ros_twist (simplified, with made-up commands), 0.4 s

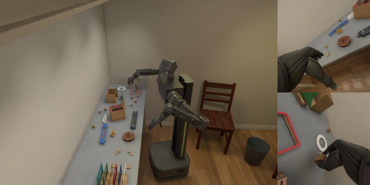R 356 -640 924, 2 -34 -94, 100 5 0, 8, tips 13 25 104, 13 54 105, 5 37 57, -8 35 51, -18 34 46. L 301 421 1074, 0 0 -100, -100 0 0, 81, tips 13 10 103, 18 -89 104, 3 -90 105, -11 -90 102, -24 -88 86. Base. Camera 626 1552 2079, -15 -85 -50, -98 18 -2

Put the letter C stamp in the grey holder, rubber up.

right_twist: {linear: {x: 0.001, y: -0.001, z: 0.008}, angular: {x: 0.00, y: 0.00, z: 0.00}}
right_gripper: {position: 0.000}
right_thumb: {thumb_x: 0.001, thumb_y: 0.000, thumb_z: 0.000}
right_index: {index_x: -0.001, index_y: 0.001, index_z: 0.000}
right_middle: {middle_x: 0.000, middle_y: 0.000, middle_z: -0.003}
right_ring: {ring_x: 0.000, ring_y: 0.000, ring_z: 0.000}
right_little: {little_x: -0.002, little_y: 0.000, little_z: -0.001}
left_twist: {linear: {x: 0.001, y: 0.000, z: 0.006}, angular: {x: 0.00, y: 0.00, z: 0.00}}
left_gripper: {position: 0.081}
left_thumb: {thumb_x: 0.000, thumb_y: 0.000, thumb_z: 0.000}
left_index: {index_x: 0.000, index_y: 0.000, index_z: 0.000}
left_middle: {middle_x: 0.000, middle_y: 0.000, middle_z: 0.000}
left_ring: {ring_x: 0.000, ring_y: 0.000, ring_z: 0.000}
left_little: {little_x: 0.000, little_y: 0.000, little_z: 0.000}
cmd_vel: {linear: {x: 0.000, y: 0.000}, angular: {z: 0.000}}
